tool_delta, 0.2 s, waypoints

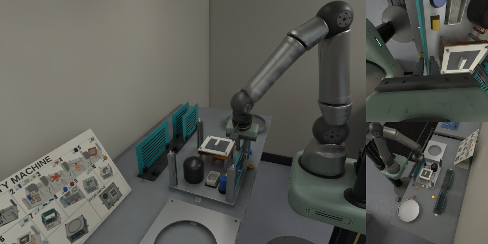R 210 515 782, 11 97 23, -91 0 42, 16. Base. Camera 671, -2 44 90, 100 5 0

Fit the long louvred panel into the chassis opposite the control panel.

R495500481500500500500 B500500500
